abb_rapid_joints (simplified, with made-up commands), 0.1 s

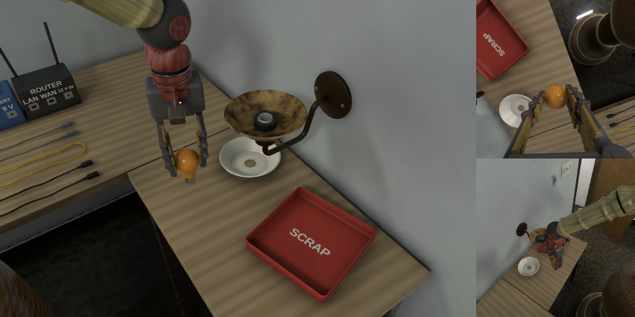R joints -31 -11 76 68 1 48 -56, 468 262 158, -1 0 -100, -100 6 1, 46. Torso joints 258. Camera 438 -292 662, 17 71 -68, 96 -27 -5
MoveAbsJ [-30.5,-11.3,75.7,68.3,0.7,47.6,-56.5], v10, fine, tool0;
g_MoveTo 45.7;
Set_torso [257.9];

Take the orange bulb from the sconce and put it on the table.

MoveAbsJ [-30.9,-9.5,78.2,69.1,0.8,42.4,-50.2], v300, fine, tool0;
g_MoveTo 40.3;
